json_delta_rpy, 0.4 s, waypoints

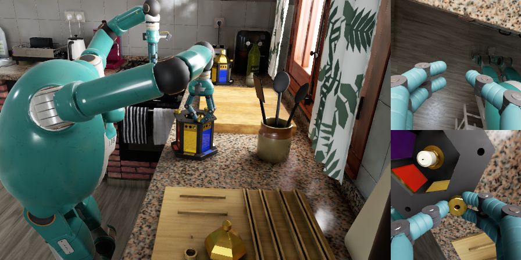R 461 -22 165, -1 0 -100, 89 -45 -1, 13, tips 0 -16 144, 12 15 145, -12 14 145. L 298 370 281, 0 0 -100, 1 -100 0, 24, tips 0 21 146, 12 -20 146, -12 -20 147. Base. Camera 302 -1084 580, 12 91 -40, 99 -12 3

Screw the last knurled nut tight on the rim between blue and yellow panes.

{"right": {"position": {"x": 1.8, "y": -1.1, "z": 0.8}, "rotation": {"roll": 0.0, "pitch": -0.2, "yaw": -48.9}, "grip": 0.00, "thumb": {"thumb_x": 0.0, "thumb_y": 28.7, "thumb_z": -15.8}, "index": {"index_x": 0.0, "index_y": -21.9, "index_z": -9.9}, "middle": {"middle_x": 0.0, "middle_y": -19.8, "middle_z": -8.9}}, "left": {"position": {"x": 0.5, "y": -0.3, "z": -0.7}, "rotation": {"roll": 0.0, "pitch": 0.1, "yaw": 0.0}, "thumb": {"thumb_x": 0.0, "thumb_y": -0.2, "thumb_z": 0.0}, "index": {"index_x": 0.0, "index_y": -0.3, "index_z": 0.1}, "middle": {"middle_x": 0.0, "middle_y": 0.7, "middle_z": -0.5}}, "base": {"forward": 0.1, "left": -0.1, "turn_left": 0.0}}
